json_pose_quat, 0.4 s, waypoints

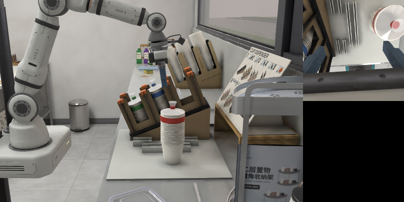R 589 60 306, 13 1 -99, 5 -100 -1, 108. Camera 602 -1214 573, -5 96 -26, 100 5 -1
{"arm": {"position": [0.589, 0.060, 0.306], "rotation": [0.005, -0.998, -0.026, -0.063], "gripper": 0.108}}

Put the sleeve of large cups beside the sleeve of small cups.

{"arm": {"position": [0.623, -0.038, 0.255], "rotation": [0.000, -1.000, -0.027, 0.000]}}
